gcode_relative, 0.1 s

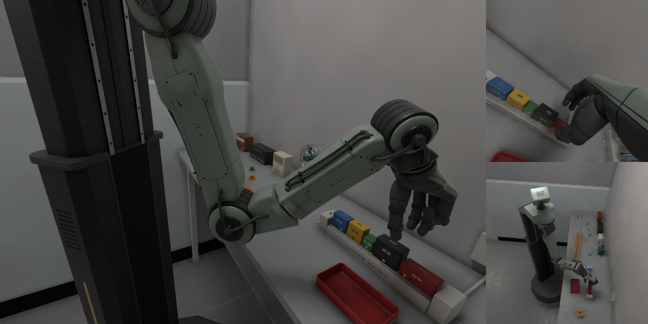R 547 116 987, 4 -6 -100, 74 67 0, 50, tips 20 22 149, 31 90 150, 8 91 149, -13 48 80. Base. Camera 332 -386 1287, -29 89 -36, 95 32 3

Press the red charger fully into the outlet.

M2
